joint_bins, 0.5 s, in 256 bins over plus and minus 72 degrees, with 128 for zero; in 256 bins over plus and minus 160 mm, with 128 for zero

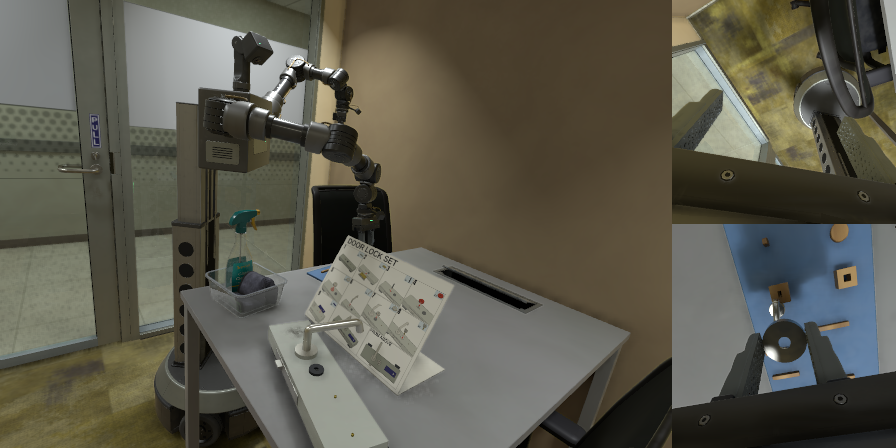R joints 85 7 -114 74 -68 -7 20, 587 -122 892, 14 -11 -98, -66 -75 -1, 39. L joints -15 138 18 106 -70 43 129, 426 469 1283, 0 0 -100, 0 -100 0, 110. Torso joints 831. Base. Camera 470 -1385 1313, -1 97 -26, 99 4 10

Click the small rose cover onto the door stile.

146 153 127 157 123 133 131 69 128 128 128 128 128 128 128 255 128 128 128 128
